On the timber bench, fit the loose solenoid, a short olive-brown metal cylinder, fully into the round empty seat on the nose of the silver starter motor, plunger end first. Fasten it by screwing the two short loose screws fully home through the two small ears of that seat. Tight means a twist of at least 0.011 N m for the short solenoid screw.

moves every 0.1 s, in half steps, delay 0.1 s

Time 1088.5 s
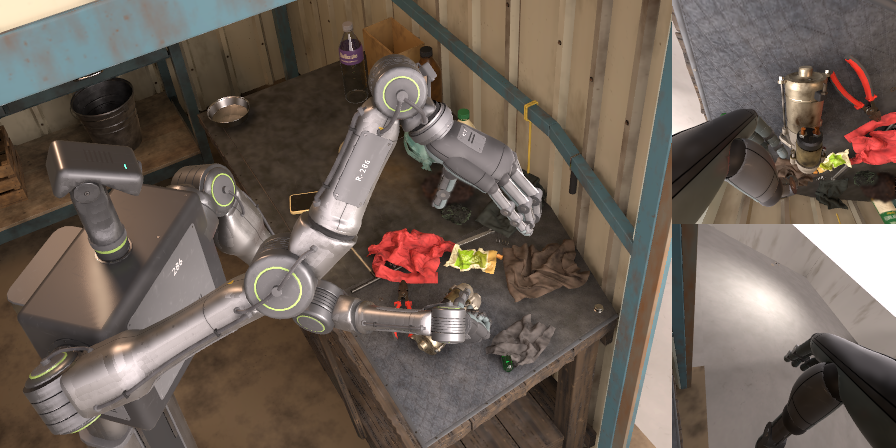C544 R524722479500600500594500467114t518487647i525624648m505625649r485625645l467623622e446729459 L525900582528518594487403522018t518469648i518419649m507448588r488452578l474453571e436878569

L479492517
L486508510
L496516499
L505518493
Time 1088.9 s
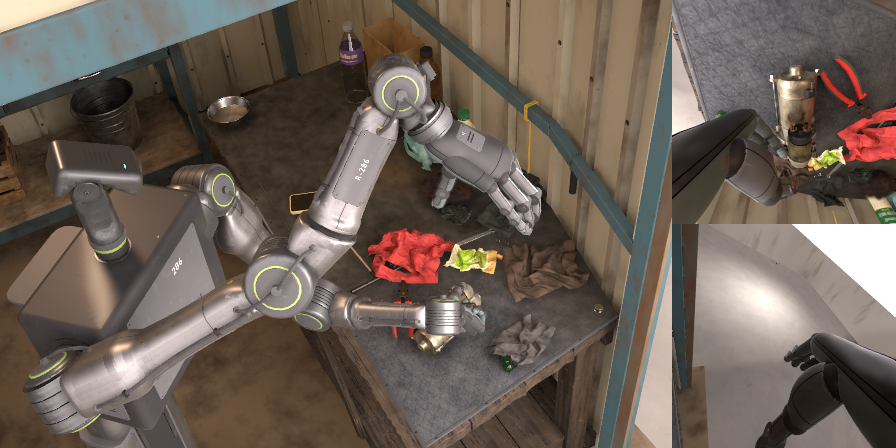C544 R523722479500600500594500467114t518487647i525624648m505625649r485625645l467623622e446729459 L522899585528518594487403522018t518469648i518419649m507448588r488452578l474453571e434879571

L508516487
L506516489i499495501
L501518494i499494502
L495518503i499494502
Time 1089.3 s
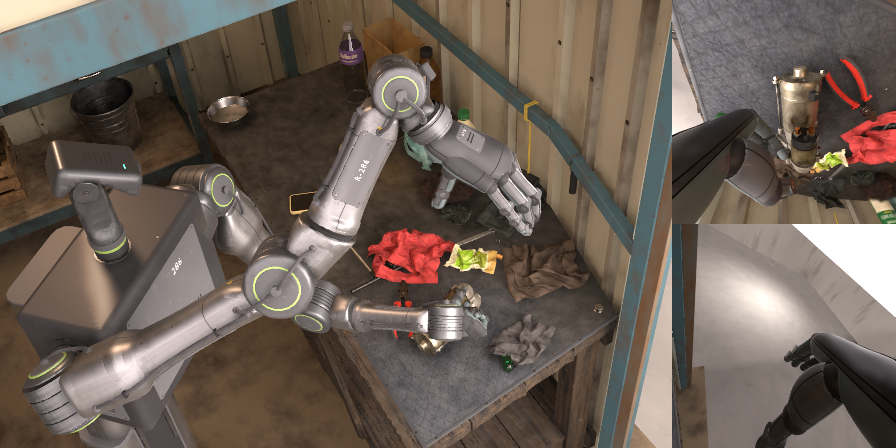C544 R524722478500600500594500467114t518487647i525624648m505625649r485625645l467623622e446729459 L524902583528518594487403522016t518469648i518422648m507448588r488452578l474453571e434878569

L491518509
L486516510
L486514510
L494512501i500501499
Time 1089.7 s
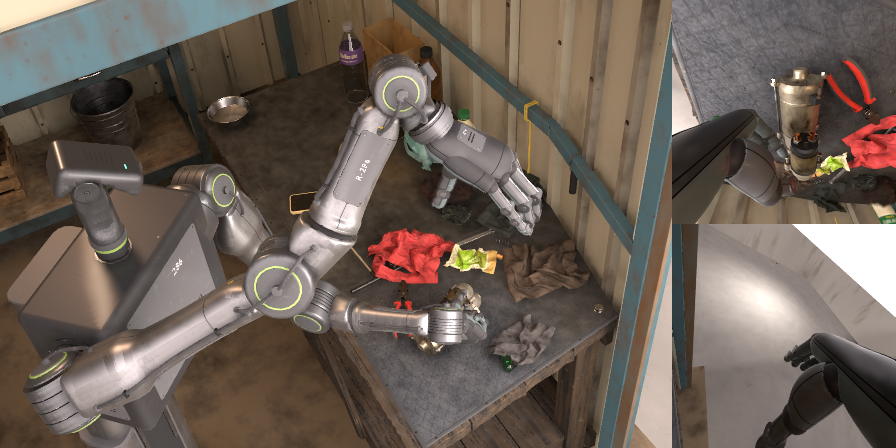C544 R523722479500600500594500467114t518487647i525624648m505625649r485625645l467623622e446729459 L523905585528518594487403522019t518469648i518417650m507448588r488452578l474453571e432879570

L503506492i500502499
L513492484
L517480480
L513480484
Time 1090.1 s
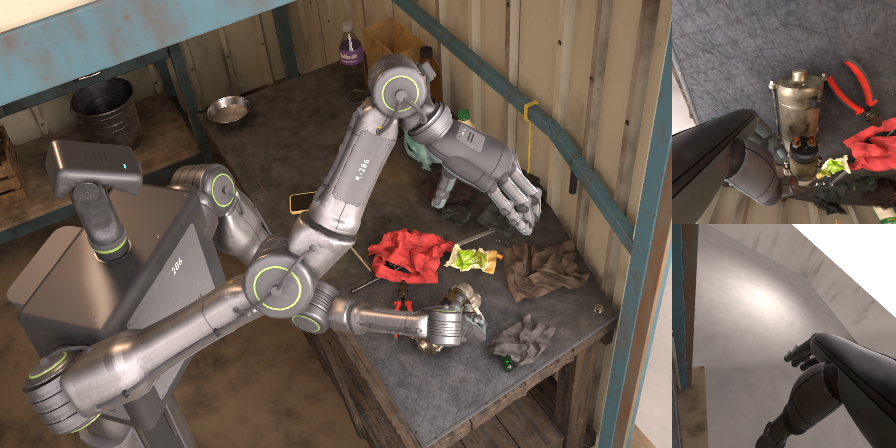C544 R524722479500600500594500467114t518487647i525624648m505625649r485625645l467623622e446729459 L524906584528518594487403522018t518469648i518419649m507448588r488452578l474453571e434879569

hold
hold
hold
hold
